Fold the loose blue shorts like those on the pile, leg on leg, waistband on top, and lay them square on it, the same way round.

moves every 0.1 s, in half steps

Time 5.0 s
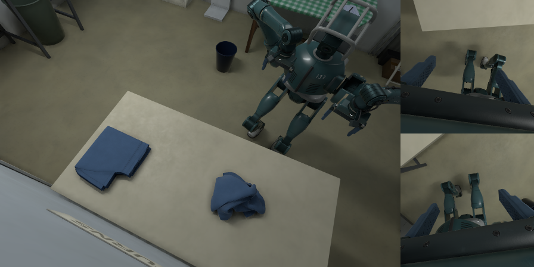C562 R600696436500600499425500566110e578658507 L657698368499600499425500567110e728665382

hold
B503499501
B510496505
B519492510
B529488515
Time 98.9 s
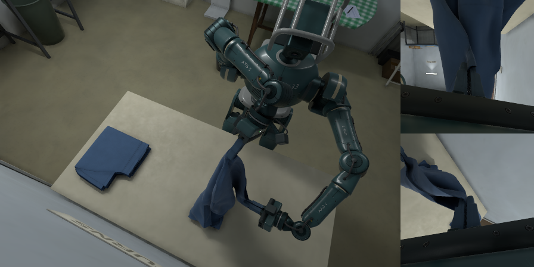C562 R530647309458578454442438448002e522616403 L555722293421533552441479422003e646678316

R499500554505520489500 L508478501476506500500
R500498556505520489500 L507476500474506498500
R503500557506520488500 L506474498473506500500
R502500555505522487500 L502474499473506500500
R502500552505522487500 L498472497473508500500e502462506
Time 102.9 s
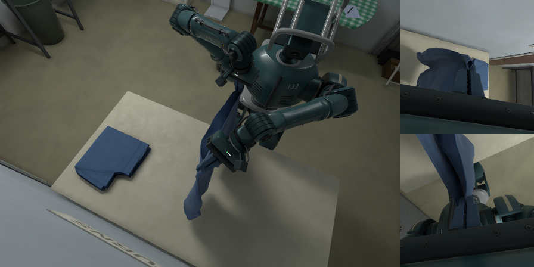C562 R544654379516598514419505558002e492623429 L506653302432567470429451551003e612629348

hold
hold
hold
hold
hold
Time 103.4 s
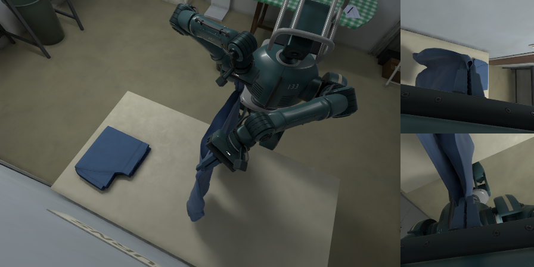C562 R544654379516598514419505558002e492623429 L506653302432567470429451551003e612629348

hold
hold
hold
hold
hold
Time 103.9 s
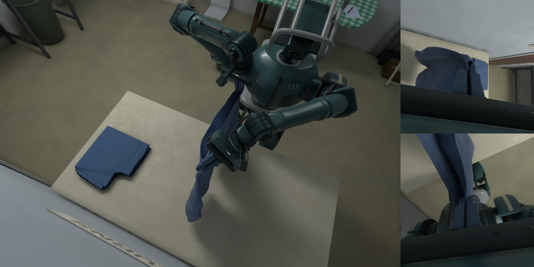C562 R544654379516598514419505558002e492623429 L506653302432567470429451551003e612629348

hold
hold
hold
hold
hold
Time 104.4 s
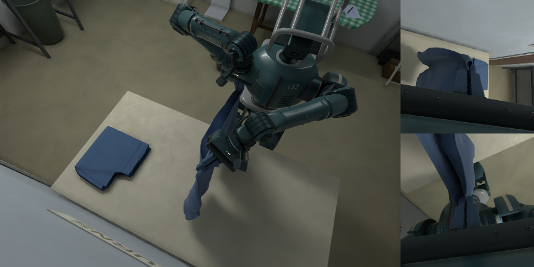C562 R544654379516598514419505558002e492623429 L506653302432567470429451551003e612629348

hold
hold
hold
hold
hold
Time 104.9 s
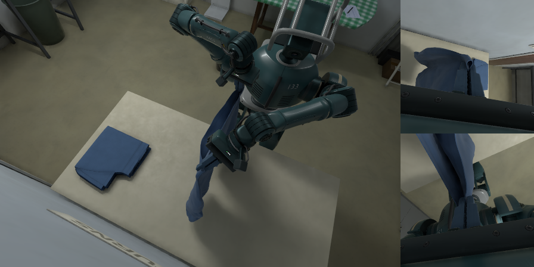C562 R544654379516598514419505558002e492623429 L506653302432567470429451551003e612629348

hold
hold
hold
hold
hold
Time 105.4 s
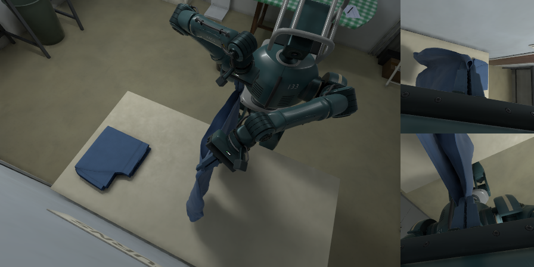C562 R544654379516598514419505558002e492623429 L506653302432567470429451551003e612629348

hold
R502498503503502500500
R502496503504506502500 L500496493
R502494503505512504500 L500494493
R502492503505518504500e505498497 L501492494
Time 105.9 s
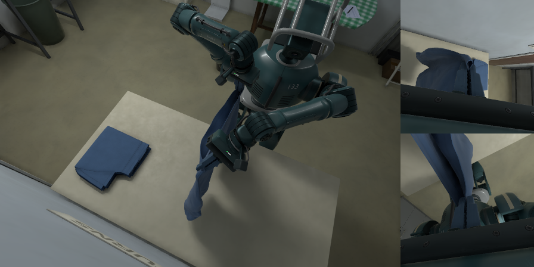C562 R544653379515598515422502563002e493622429 L506653302432567470429451551003e611629348

R502490503506520505500e501502492 L501492494
R501488502507522507500e507496493 L498490494
R501488502507524507500 L498488494
R501488502506526508500 L501488494
R503488500506526508500e508494497 L500490497
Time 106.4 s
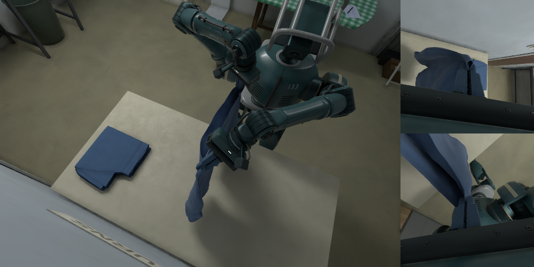C562 R544650379512598516439494579002e496621429 L506650302432567470429451551003e610630349

R502490499506526508500e503500490 L500490497
R499490498506526508500e505496494 L499490496
R500488500505526507500 L500490497
R501488502505524507500 L502490499
R500490500505520507500 L500492500
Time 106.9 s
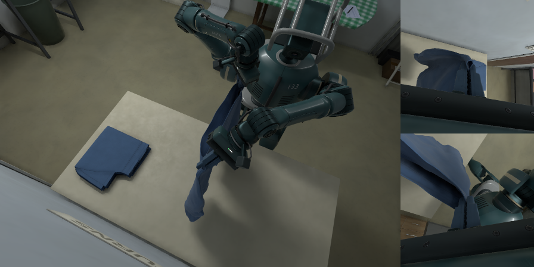C562 R544648379510598518459488590002e498619428 L506647301432566469429451551003e610630349

R499494498503516505500 L499494498
R500496500502510503500 L499496498
R500496500501506502500
hold
L500498500
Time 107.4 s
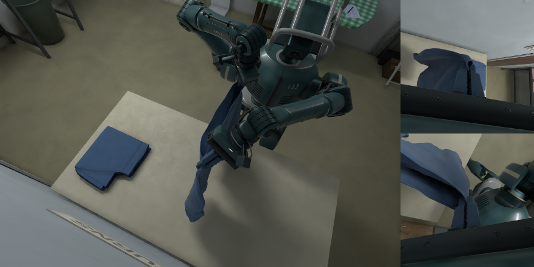C562 R543647379509598519470485594002e499618428 L506646301432566469429451551003e609630349

hold
R501500502
hold
hold
hold
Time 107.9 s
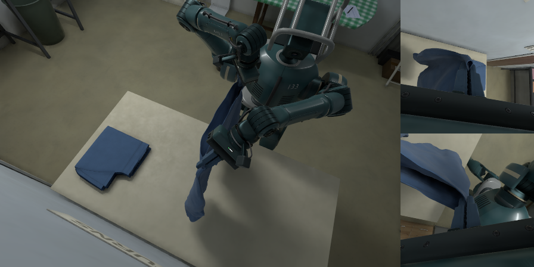C562 R543647379509598519469485594002e499618428 L506646301432566469429451551003e609630349

hold
B500496500
B499491500
B499485500
B500480500
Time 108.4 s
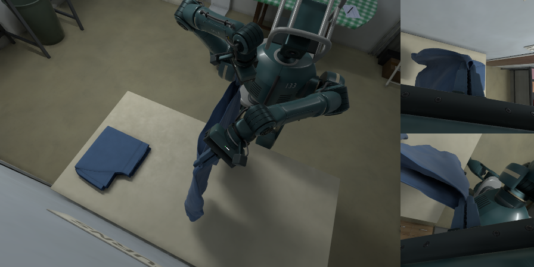C562 R541647380509598519469484594002e496618430 L504646302432566469429451551003e606630351

B500475501
B500471501
B500468501
B500467500
B500466500
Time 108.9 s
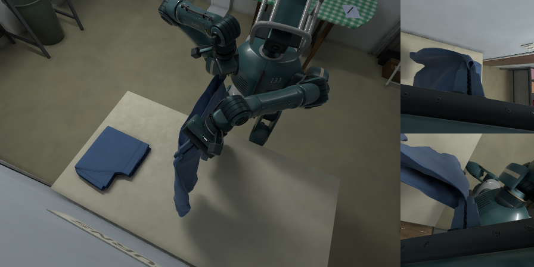C562 R526647388509598519469485594002e481618436 L489646310432566469429451551003e591630358

B500465501
B500465501
B500467500
B499470500
B499474501
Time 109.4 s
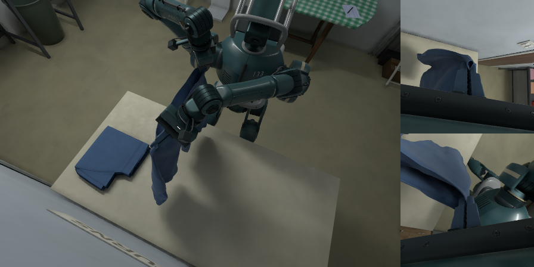C562 R508647395509598519469485594002e464618444 L472646318432567469429451551003e574630366

B500478501
B500483500
B500488500
B500493500
hold
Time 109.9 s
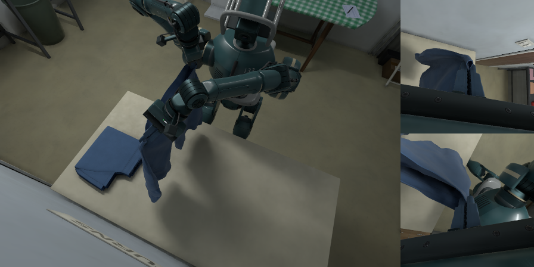C562 R501647399509598519469485594002e456618447 L464646321432566469429451550003e567630369

hold
hold
hold
hold
hold
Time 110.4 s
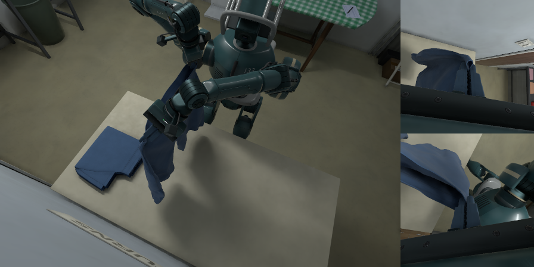C562 R501647399509598519469485594002e456618447 L464646321432566469429451550003e567630369

hold
hold
hold
hold
hold
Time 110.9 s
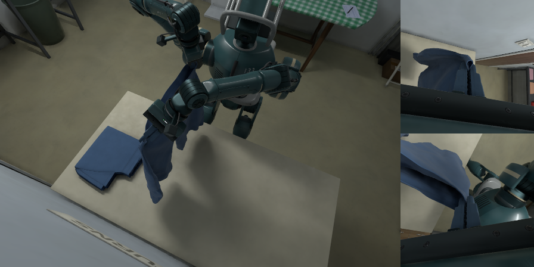C562 R501647399509598519469485594002e456618447 L464646321432566469429451550003e567630369

hold
hold
hold
hold
hold
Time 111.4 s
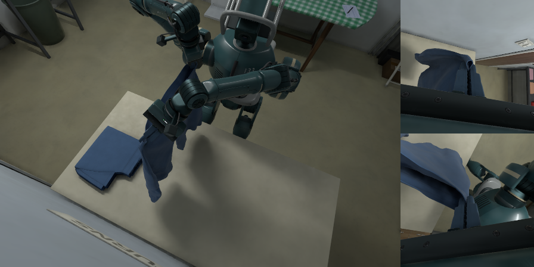C562 R501647399509598519469485594002e456618447 L464646321432566469429451550003e567630369

hold
hold
hold
hold
hold
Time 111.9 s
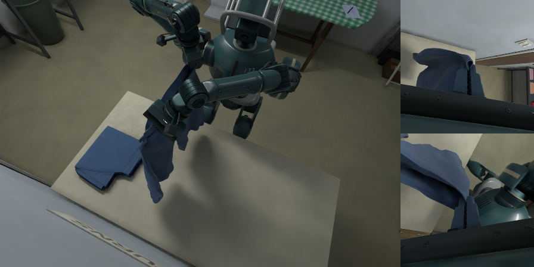C562 R501647399509598519469485594002e456618447 L464646321432566469429451550003e567630369

hold
hold
hold
hold
hold
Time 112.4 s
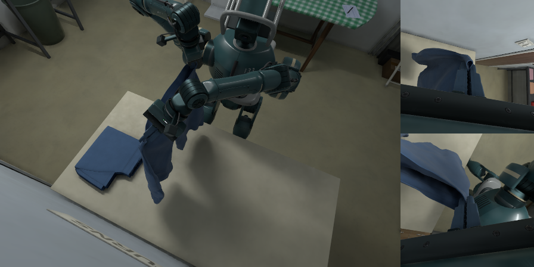C562 R501647399509598519469485594002e456618447 L464646321432566469429451550003e567630369

hold
hold
hold
hold
hold
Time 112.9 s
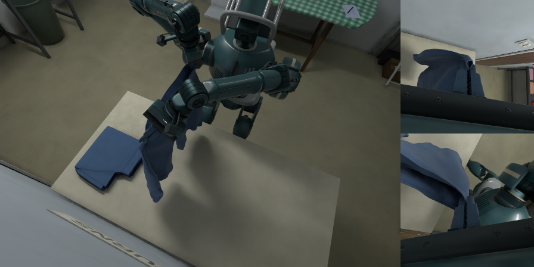C562 R501647399509598519469485594002e456618447 L464646321432566469429451550003e567630369

hold
hold
hold
hold
L500500500
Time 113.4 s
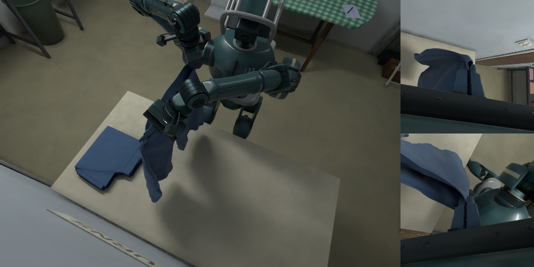C562 R501647399509598519469485594002e456618447 L464646321432566469429451550003e567630369

R504506499 L504506499
R510514500e491508491 L509514499
R514522500e487514485 L514522500
R517530500e491512487 L518530497
R523536498 L522536497
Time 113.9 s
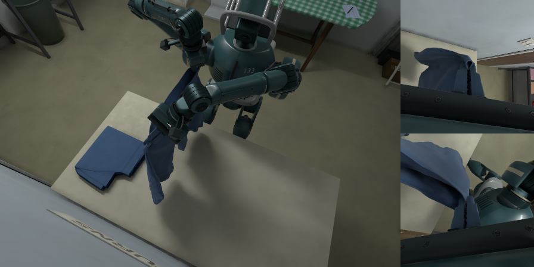C562 R504652399508598519469485594002e455620445 L467651321432566469429451551003e572628368

R528542495 L528542495502500499500
R532546490 L532546490503502498500
R534548486 L534550486503502498500
R533548484498500501500 L536550485503500498500
R536548485 L536550485505500497500
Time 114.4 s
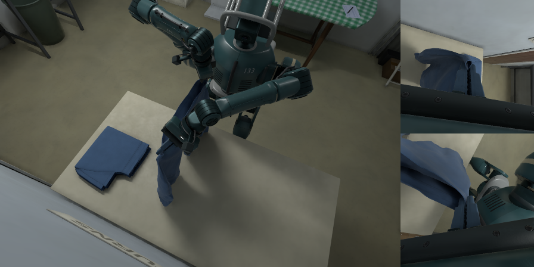C562 R512664396508598519469485594002e456621439 L476664318433568471429451550003e582627363

R537548484500500503500e510506461 L536548485504502495500
R536548482e511510456 L539548482504502495500
R539548482 L541548481505500497500
R539546482498502501500 L540548484505500497500e533518474
R541546481 L540546484502502496500
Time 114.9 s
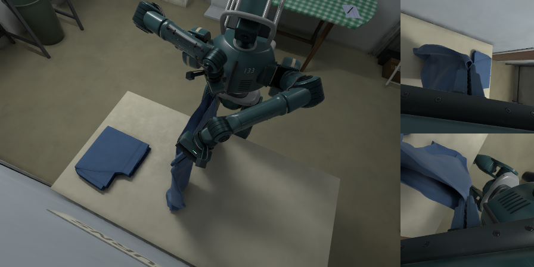C562 R523678391506598518469485594002e461622429 L487678313435572475427451548003e591630356

R541546481498500501500 L541546481502502496500
R541544481 L542546480504500495500
R542544480498500501500 L543544482505500497500e535528473
R544542479 L545544481505502497500
R546542478498500501500 L547544479504502495500
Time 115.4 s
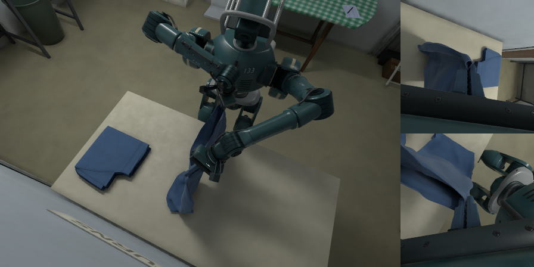C562 R535691386505598517469485594002e471624418 L499690308437575478426452547003e600637350

R544542476498500501500 L547542479504500495500e536532478
R546542478498500501500 L547540479505500497500
R547540477498500501500e553508468 L548540478505502497500
R549538476498500501500e556508468 L550540477e537534484
R550536477497500502500e555516467 L550538477502500496500e539540482
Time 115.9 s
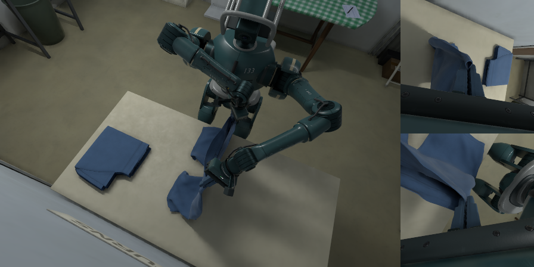C562 R547701380503599516469485594002e485627407 L511701303440578482425453546003e611646345

R552536476e546530461 L552536476504500495500e535536488
R547532477498500501500e537538459 L550532477505502497500e530526494
R543528477 L544530479505502497500
R539524482 L536524482
R531520485498500501500e528524480 L531518485500500497500
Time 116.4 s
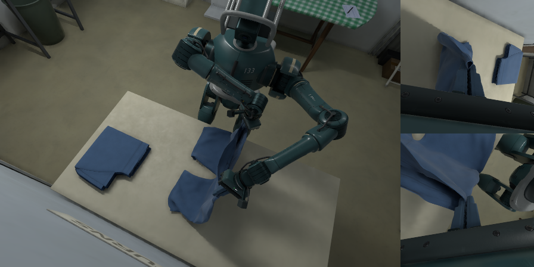C562 R561711373502599515469486594002e496635398 L525711296442580485424454545003e619654343

R524514488e519526482 L526514489500500497500e517522496
R517508493e512520486 L519510492502500499500e514524495
R508506497e506512491 L508504494e508512497
R502500499e502504496 L502500499
hold
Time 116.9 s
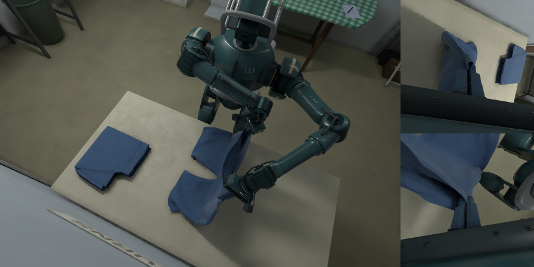C562 R565714372501599515469486594002e499639395 L529713294443581486423454545003e622657342

hold
R500500500
hold
hold
hold
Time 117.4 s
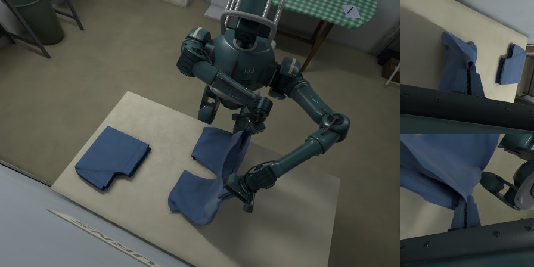C562 R565714372501599515469486594002e499639395 L529713294443581486423454545003e622657342

hold
hold
hold
hold
hold
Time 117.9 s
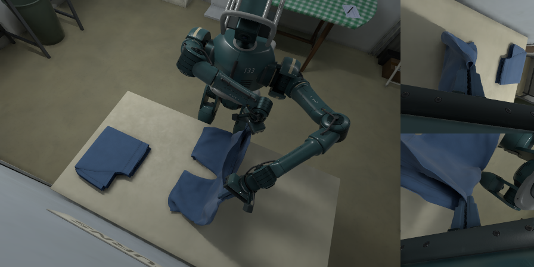C562 R565714372501599515469486594002e499639395 L529713294443581486423454545003e622657342

hold
R498500501 L498500501 B500501500
R497500502 L496500501 B500502500
R495500503 L494500502 B500503501
R492498503 L492500503 B500504501
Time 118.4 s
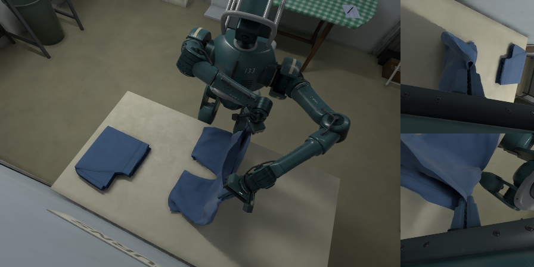C562 R565714372501599515469486594002e499639395 L529713294443581486423454545003e623657342

R491498504 L490498507 B500505501
R490500507 L487498506 B501505501
R487500506500502500500 L487500506 B501506501
R485500506 L485500506 B500507501
R486500508 L484500509500502500500 B500508501
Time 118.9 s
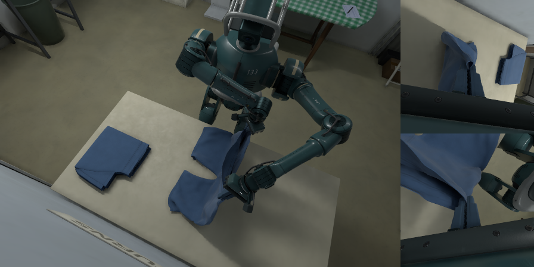C562 R565714372502599515470486594002e499638394 L529713294443581486423454545003e623657340

R484500509 L482498510 B500508502
R481500508 L480500509 B501509502
R480500509501502502500 L477500509 B501510502
R478498511 L475500510 B500511502
R479498512 L476500512 B500512502
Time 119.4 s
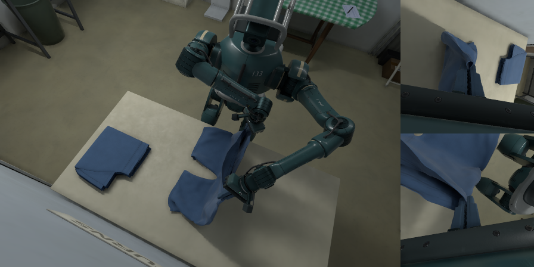C562 R565714372501599515470486594002e499637393 L529713294443581486423454545003e625656338

R478498513 L475498513500502500500 B501512502
R475500513 L473500514 B501513502
R472500512500502500500 L470500513 B501513503
R473500514 L469498515 B501514503
R472500515e476490514 L469498515e472490502 B500514503
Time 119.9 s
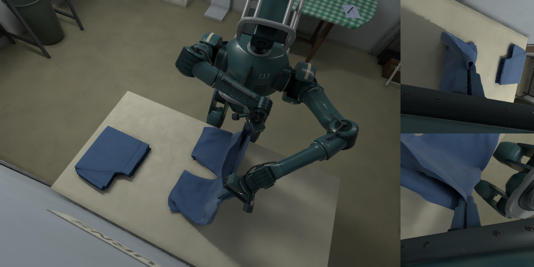C562 R565713372501599514470486594002e499635391 L529713294443581486423454545003e626655334

R472500512502502499500e476490514 L469500515500502500500 B500515503
R472498515e473494514 L467500516 B501515503
R470498516 L467500516 B501516503
R467500516 L467500516 B501516503
R469500515500502500500 L465498517 B501516503
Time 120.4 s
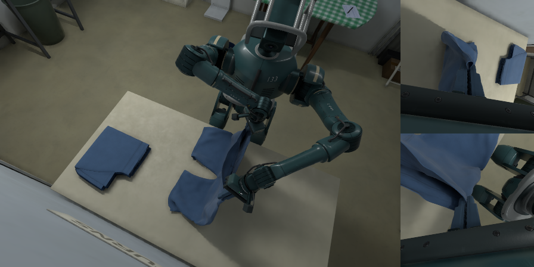C562 R565713372501599515469486594002e499634391 L529713294443581486423454544003e627654332

R469500515 L464500518500502500500 B501516503
R467500516 L464500518 B501517503
R467500519501502502500 L463500516 B501517503
R468498517 L463498516498502501500 B500517503
R467498516500502500500 L464500518 B500517503
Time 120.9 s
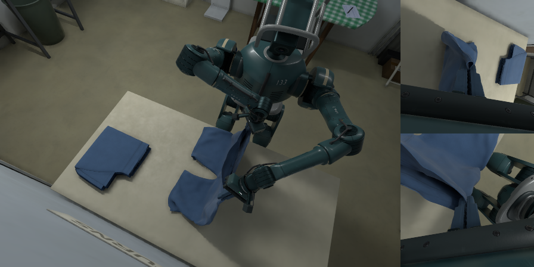C562 R565713372501599515470486594002e499633391 L529713294443581486423454545003e628654329

R467500516 L464498518 B501517503
R467500516 L464500518 B501517503
R467500516 L464500515500502500500e465496510 B501517503
R468500517500502500500e476496524 L465498517 B501516503
R468498517e477494526 L465498517 B501516503
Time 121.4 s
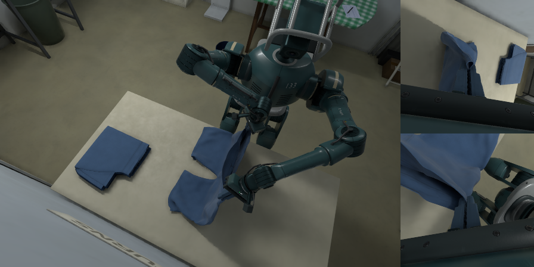C562 R565714372501599514469487594002e500633392 L529713294443581486423454545003e629654327

R467498516 L465500517 B501516503
R469500515 L465500517 B501516503
R472500515501502502500 L467500516500502500500 B500515503
R472500515 L467500516 B500515503
R472500515500502500500 L469498515 B501515503
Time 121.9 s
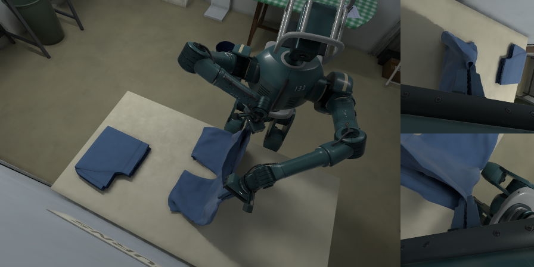C562 R565714372501599515469486594002e501634395 L529713294443581486423454545003e629655326

R473500514 L469500515 B501515503
R474500511 L470500513500502500500 B501514503
R475498513 L473498514 B501513503
R476498514 L473498514 B500512502
R476500512502502499500 L474500511 B500512502
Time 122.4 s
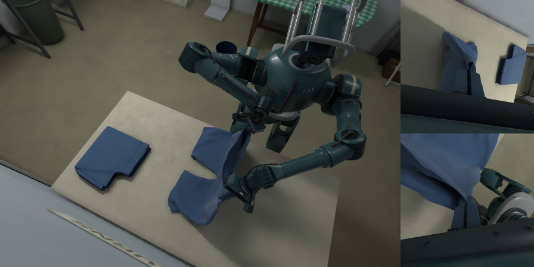C562 R565713372501599515469487594002e501636397 L529713294444581486423454544003e630657326

R478500511 L475500513 B501511502
R480500509 L476500512498502501500 B501510502
R481500508 L479500508 B500510502
R482500510 L480500509 B500509502
R485498510 L484498509 B501508501
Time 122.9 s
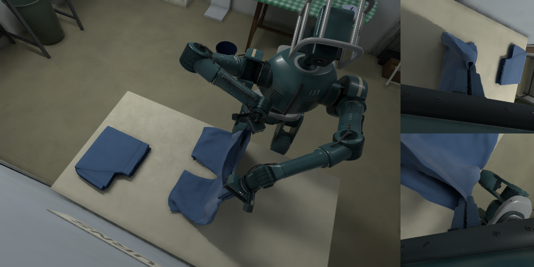C562 R565714372501599515469486594002e502638400 L529713294443581486423454545003e630659327

R486500508500502500500 L483500507 B501508501
R486500505 L485500506 B500507501
R489498505 L487498506 B500506502
R490500507 L489498505 B500505501
R492500506e500498510 L491500504 B500504501
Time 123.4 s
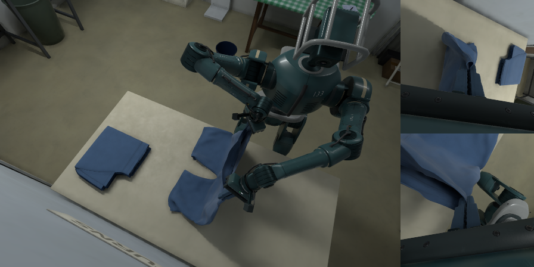C562 R565714372501599515469486594002e502640402 L529713294443581486423454544003e630660327

R494500502 L492500503 B500503501
R497500502 B500502500
R498500501 L498500501
L498500501
hold
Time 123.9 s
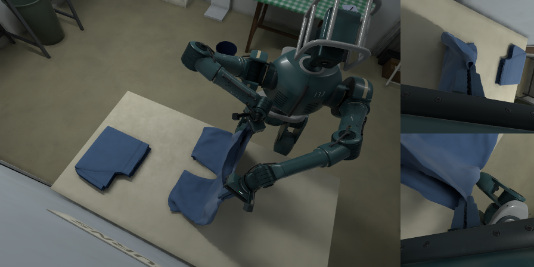C562 R565714372501599515469486594002e503639402 L529713294443581486423454544003e630661327

hold
hold
L500500500
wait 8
R506504498 L506506498
R511512495 L511512495
R516520491501500502500 L518520490501498502500
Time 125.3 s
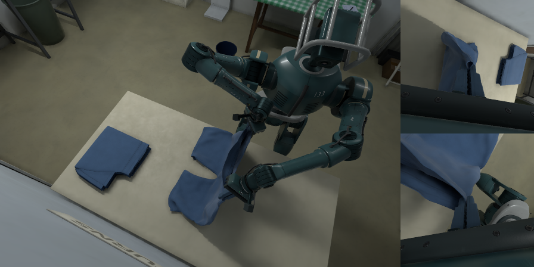C562 R566715371501599515469486594002e504639400 L530714294443581485423454544003e631661327

R522524489 L524526488503498500500
R528532488500500503500 L530532487503498500500
R533538484501500504500 L533538484503498500500
R538542481501500504500 L538542481503498500500
R539544480501500504500 L542546480503496500500
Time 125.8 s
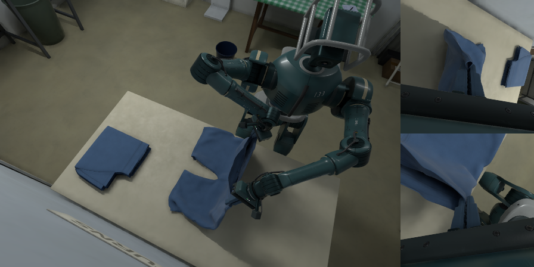C562 R575724367498599516469484594002e513639386 L538724290443581486423452542003e639664322

R541546478501500504500 L544546479
R541546478500500503500 L544546479501498502500
R542546480500500503500e559512444 L544546479504496502500
R544544479501500504500 L545546481
R544544479501500504500 L545546481503498500500
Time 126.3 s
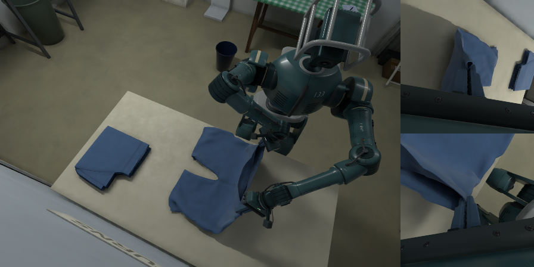C562 R587737362494598517470482594002e529643369 L551737284442581487422450538003e649669316

R543546477500500503500 L544546479504496502500
R543544477500500503500 L544546479
R544544479501500504500 L546544478503498500500e530520491
R546544478499500506500 L547544479503496500500e530524491
R546544478499500506500 L547544479503496500500e530528491
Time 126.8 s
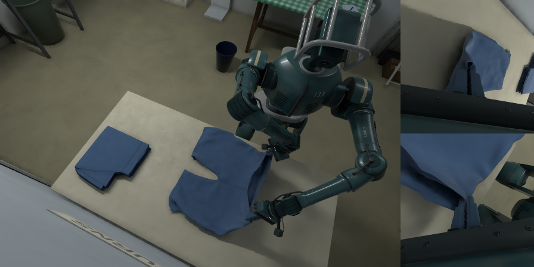C562 R599750356489598517471480593002e545652357 L563750278442580487422448534003e658676313

R546544478 L547544479504496502500
R544542479500500503500 L546542478
R546542478501500504500 L546544478504496502500
R547542477e549554483 L547542477504496502500
R547542477500498503500e536570485 L548542478504496502500
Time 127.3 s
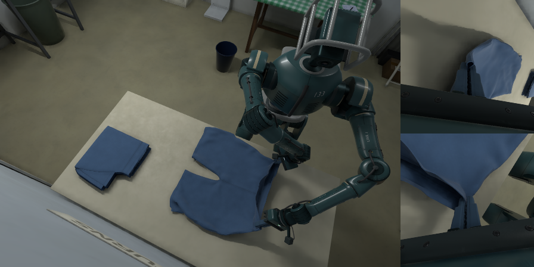C562 R611761351486597518472478593002e560664351 L575761273441580488422446530003e668686312

R546542478500498503500e532582487 L548542478504496502500
R548542478500500503500e531582493 L548540478504496502500
R548540478500500503500e536582499 L547540479504494502500e518520502
R544536479501500504500e538572505 L544538479504496502500e525534507
R541532481500500503500e537560508 L539532480504496502500
